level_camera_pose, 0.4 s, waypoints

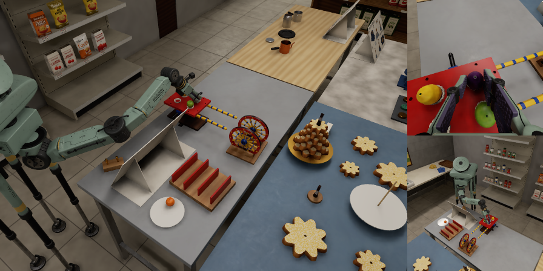R -44 975 1293, 48 80 36, 60 0 -80, 33. Base. Camera 1140, 0 70 71, 100 0 0
R489744573548580536560500420033 B500500500

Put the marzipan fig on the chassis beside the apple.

R489745573548580536560500420032
